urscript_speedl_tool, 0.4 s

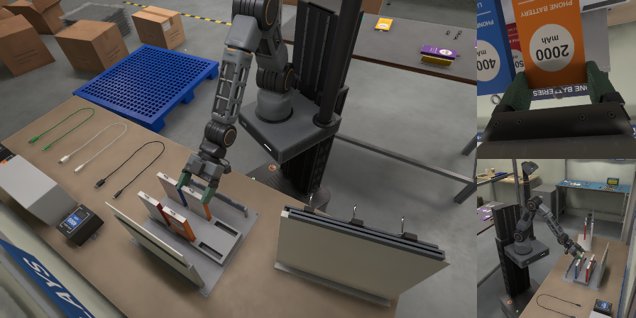R -177 629 409, -46 57 -68, 83 0 -56, 79. Base. Camera 786, -6 77 64, 100 7 0

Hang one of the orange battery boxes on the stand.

speedl(in_tool([-0.014, 0.001, -0.009, 0.00, 0.00, 0.00]), a=5)
rq_move(48)
set_base([0.000, 0.000, 0.000])
